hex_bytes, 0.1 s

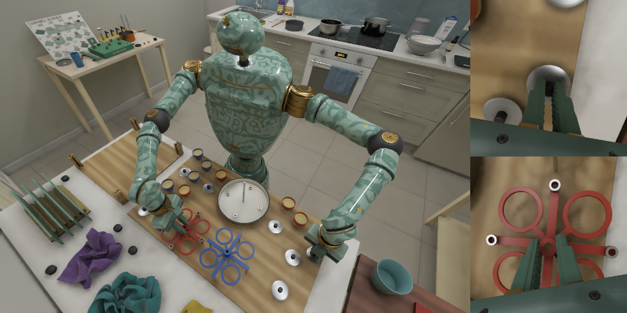R -176 712 315, 41 91 -11, -26 0 -97, 19. L 274 739 238, -1 100 -1, 74 0 -67, 10. Base. Camera 773, 0 74 68, 100 0 0

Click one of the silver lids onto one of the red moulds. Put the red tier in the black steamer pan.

8357F7785800800800FFF8157D679F80280581DFFE800800800
